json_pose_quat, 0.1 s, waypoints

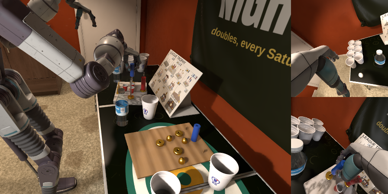R 586 279 153, 5 1 -100, 95 31 5, 18, tips 20 40 152, 34 77 154, 8 78 153. L 315 582 374, 2 2 -100, -87 -50 -3, 119, tips 21 14 152, 30 -130 154, 6 -130 154. Base. Camera 333 -846 624, 26 81 -52, 96 -28 5
{"right": {"position": [0.586, 0.279, 0.153], "rotation": [0.020, 0.588, 0.808, 0.019], "gripper": 0.018, "thumb": [0.020, 0.040, 0.152], "index": [0.034, 0.077, 0.154], "middle": [0.008, 0.078, 0.153]}, "left": {"position": [0.315, 0.582, 0.374], "rotation": [0.013, -0.866, 0.500, -0.002], "gripper": 0.119, "thumb": [0.021, 0.014, 0.152], "index": [0.030, -0.130, 0.154], "middle": [0.006, -0.130, 0.154]}, "base": [0.000, 0.000, 0.000]}

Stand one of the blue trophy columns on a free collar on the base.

{"right": {"position": [0.586, 0.279, 0.131], "rotation": [0.020, 0.588, 0.808, 0.021], "gripper": 0.004, "thumb": [0.023, 0.056, 0.147], "index": [0.032, 0.069, 0.151], "middle": [0.008, 0.070, 0.150]}, "left": {"position": [0.314, 0.581, 0.374], "rotation": [0.012, -0.864, 0.503, -0.004]}, "base": [0.000, 0.000, 0.001]}
